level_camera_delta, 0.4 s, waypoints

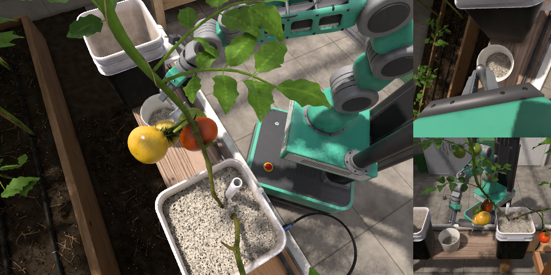R -122 632 451, -52 85 -5, 47 33 82, 21. Camera 886, 2 91 42, 100 -3 0

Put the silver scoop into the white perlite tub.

R404450535533478530479
